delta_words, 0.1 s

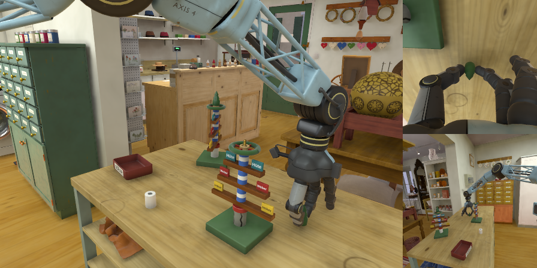R 255 391 574, -1 100 0, 70 1 71, 20, tips 0 -23 175, 30 95 176, 0 21 178, -30 98 176. Camera 431, 0 31 95, 100 -1 0

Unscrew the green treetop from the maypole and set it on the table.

R down 2 tipaway 0 close 15t500513495i500500500m500479491r500500500
